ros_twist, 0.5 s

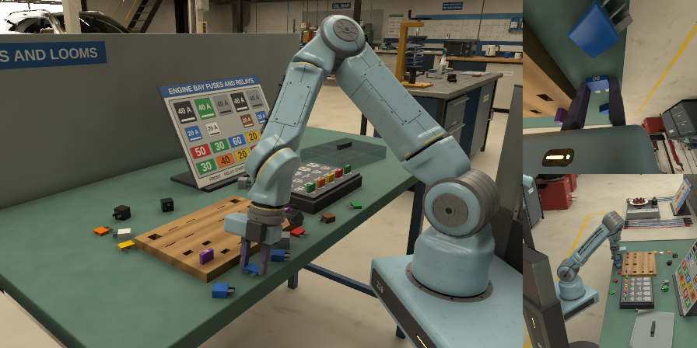R 461 12 15, 14 15 -98, -77 64 -1, 28. Base. Camera 576 676 429, -16 -93 -33, -99 17 0

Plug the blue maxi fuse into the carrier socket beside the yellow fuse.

twist: {linear: {x: 0.002, y: -0.002, z: 0.044}, angular: {x: 0.00, y: 0.00, z: -0.02}}
gripper: {position: 0.019}
cmd_vel: {linear: {x: 0.000, y: 0.000}, angular: {z: 0.000}}
